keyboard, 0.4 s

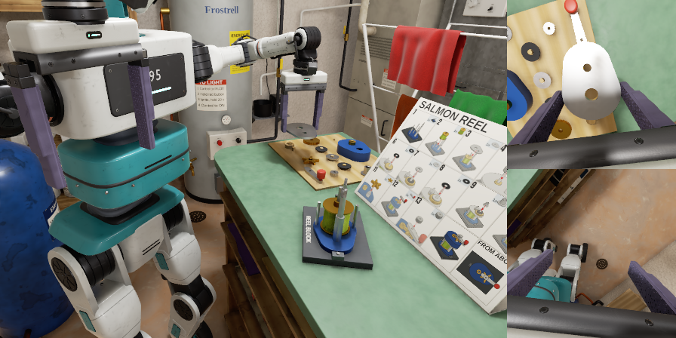R -194 186 398, 0 100 0, -53 0 -85, 128. L 150 346 980, 0 100 1, -97 0 -23, 95. Base. Camera 476, 1 45 89, 100 -1 0

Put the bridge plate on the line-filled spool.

L> d10 r32 s89 e5 x13
